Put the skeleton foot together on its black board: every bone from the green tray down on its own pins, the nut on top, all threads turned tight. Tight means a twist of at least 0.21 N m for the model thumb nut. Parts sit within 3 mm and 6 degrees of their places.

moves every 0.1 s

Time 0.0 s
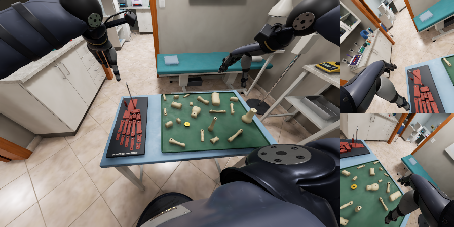C549 R559560351500600500456500590096t515488623i521606624m504606625r487607622l472604602e622518268 L444557356500600500544500410096t515512623i521394624m504394625r487393622l472396602e403529274 E474548

hold
R500497500 L500497500
R500491500e500491500 L500491500e500491500
R500483500e500482500 L500483500e500482500
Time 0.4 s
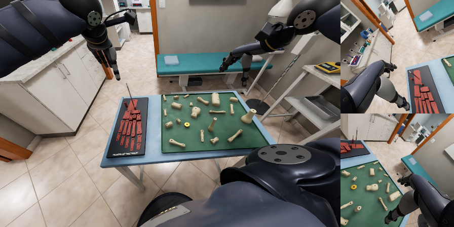C549 R559560351500600500456500590096t515488623i521606624m504606625r487607622l472604602e621519268 L444556356500600500544500410096t515512623i521394624m504394625r487393622l472396602e403530274 E474548

R500476499e500477500 L500476499e500477500
R500472499e500477500 L499472499e501476500
R499474500e500478500 L499474500e501476500
R500479500e500479500 L500478500e500478500
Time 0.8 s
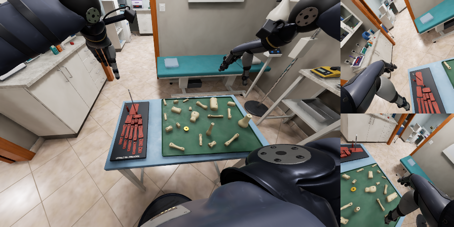C548 R559558351500600500456500590096t515488623i521606624m504606625r487607622l472604602e621518268 L444555356500600500544500410096t515512623i521394624m504394625r487393622l472396602e404528274 E474548

R500480500e500479500 L500480500e500479500
R500483500e500480500 L500483500e499481500
R500490499e500484500 L500490500e498487500
hold
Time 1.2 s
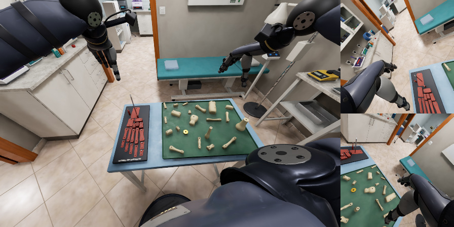C548 R559560351500600500456500590096t515488623i521606624m504606625r487607622l472604602e621518268 L444557356500600500544500410096t515512623i521394624m504394625r487393622l472396602e403529274 E474548

hold
hold
R500499501
L500499499
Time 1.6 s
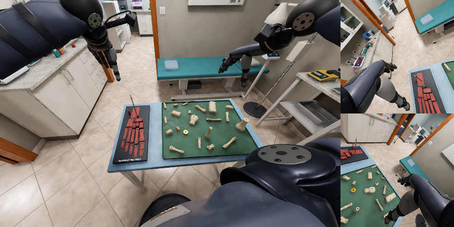C549 R559560351500600500456500590096t515488623i521606624m504606625r487607622l472604602e622518268 L444557356500600500544500410096t515512623i521394624m504394625r487393622l472396602e403529274 E474548

B500500496
B500500485
B500500470
R502500499 B500500455
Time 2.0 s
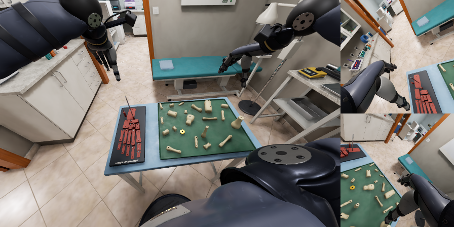C549 R560560351500600500456500590096t515488623i521606624m504606625r487607622l472604602e621518270 L444557356500600500544500410096t515512623i521394624m504394625r487393622l472396602e403529272 E474548

R503500499 L504499501 B500500443
B500500434
B500500429
R501499499 B500500427
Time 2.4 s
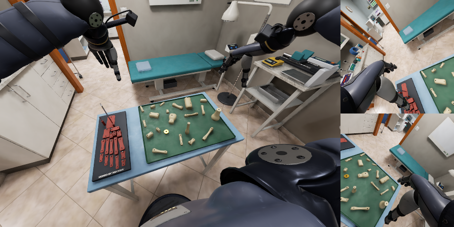C549 R560560351500600500456500590096t515488623i521606624m504606625r487607622l472604602e620518271 L444557356500600500544500410096t515512623i521394624m504394625r487393622l472396602e402529271 E474548

B500500429
L500500499 B500500433
B500500441
R499500500 B500500451
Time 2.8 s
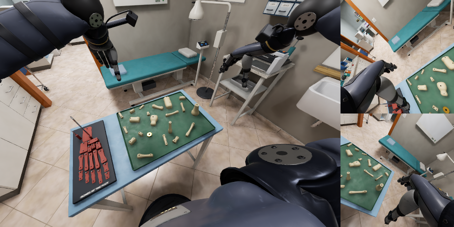C549 R560560351500600500456500590096t515488623i521606624m504606625r487607622l472604602e620518270 L444557356500600500544500410096t515512623i521394624m504394625r487393622l472396602e402529273 E474548

R498500500 L498500499 B500500465
B500500479
R497499500 B499500491
L497500500 B497500491
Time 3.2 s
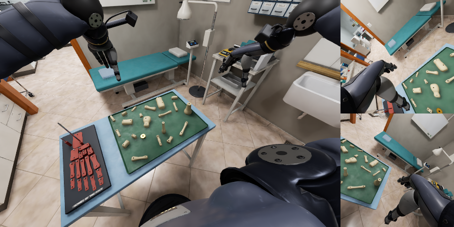C549 R559560351500600500456500590096t515488623i521606624m504606625r487607622l472604602e621518268 L444557356500600500544500410096t515512623i521394624m504394625r487393622l472396602e403529274 E474548

B494500482
L501499499 B491500468
B488500456
R504500498 L504499499 B484501446
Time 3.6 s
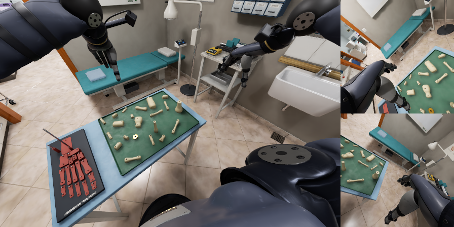C549 R560560351500600500456500590096t515488623i521606624m504606625r487607622l472604602e620518271 L444557356500600500544500410096t515512623i521394624m504394625r487393622l472396602e402529273 E474548

L503499499 B482501437
B480501431
B478501426
B477502423
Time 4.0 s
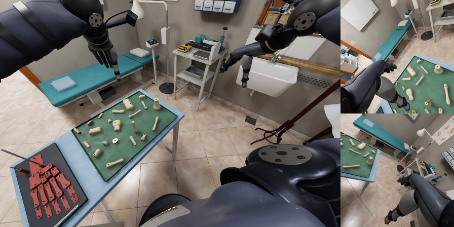C549 R560560351500600500456500590096t515488623i521606624m504606625r487607622l472604602e620518272 L444557356500600500544500410096t515512623i521394624m504394625r487393622l472396602e401529272 E474548

B477502420
B477502422
L500500500 B477502425
B479501430
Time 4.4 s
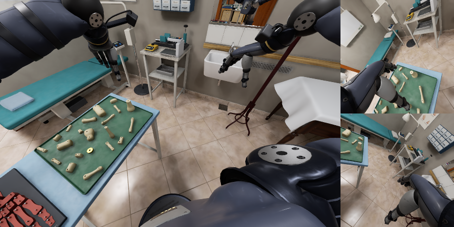C549 R560560351500600500456500590096t515488623i521606624m504606625r487607622l472604602e619518272 L444557356500600500544500410096t515512623i521394624m504394625r487393622l472396602e401529273 E474548

B481501436
B483501443
L498500500 B486501451
L498500500 B489501462
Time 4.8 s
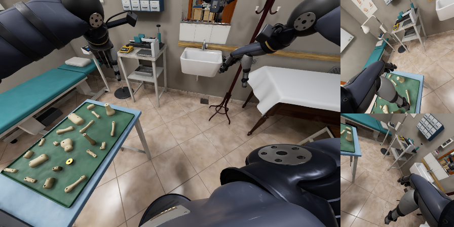C548 R560560351500600500456500590096t515488623i521606624m504606625r487607622l472604602e620518270 L444557356500600500544500410096t515512623i521394624m504394625r487393622l472396602e402529274 E474548

R498500501 B492501474
L497501500 B496500487
R497500501
hold
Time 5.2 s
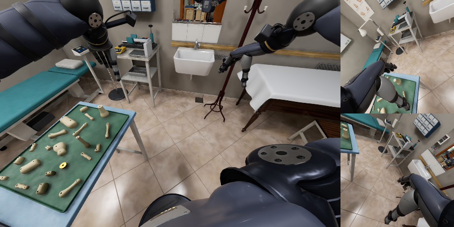C548 R559560351500600500456500590096t515488623i521606624m504606625r487607622l472604602e622518268 L444557356500600500544500410096t515512623i521394624m504394625r487393622l472396602e403529274 E474548

R498500501 L498501501
hold
hold
E502500
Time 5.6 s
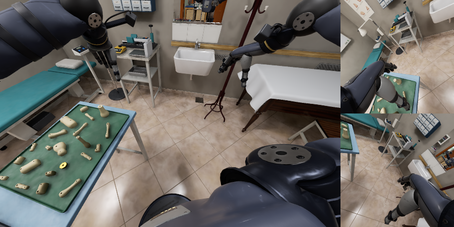C548 R559560351500600500456500590096t515488623i521606624m504606625r487607622l472604602e621518268 L444557356500600500544500410096t515512623i521394624m504394625r487393622l472396602e403529274 E474548

E515500
E540500
E572500
E604499
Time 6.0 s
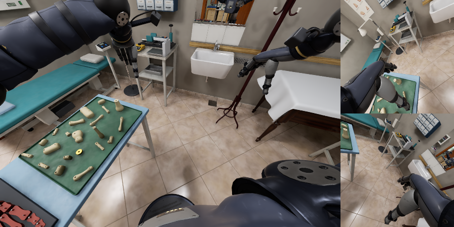C549 R581560338500600500473500596096t515488623i521606624m504606625r487607622l472604602e627518244 L469557364500600500527500404096t515512623i521394624m504394625r487393622l472396602e413529291 E485548

E630499
E647499
E655499
E651499
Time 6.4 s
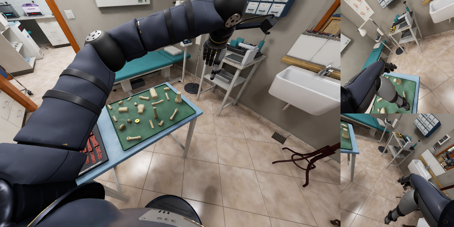C548 R629560269500600500535500594096t515488623i521606624m504606625r487607622l472604602e612518167 L553557357500600500465500406096t515512623i521394624m504394625r487393622l472396602e466529330 E521548

E638499
E614500
E583500
E548500
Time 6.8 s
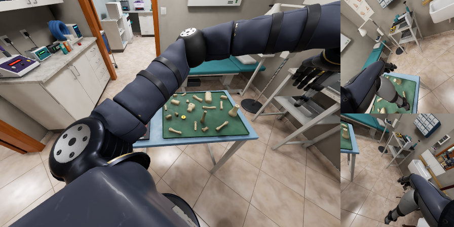C548 R634560209500600500572500570096t515488623i521606624m504606625r487607622l472604602e574518124 L603557321500600500428500430096t515512623i521394624m504394625r487393622l472396602e513529334 E546548

hold
hold
hold
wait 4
L500500500499500500500
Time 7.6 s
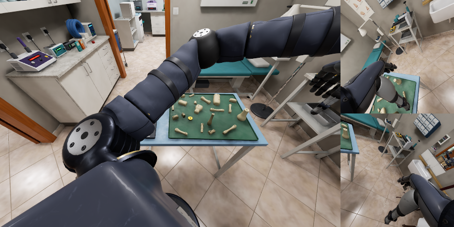C548 R632560199500600500577500564096t515488623i521606624m504606625r487607622l472604602e566518119 L610557312500600500423500436096t515512623i521394624m504394625r487393622l472396602e521529333 E551548

L501500498498499499500
L502501496495498498500e498499501
L502502493493497497500e496497502
L503501492490496496500e496496502
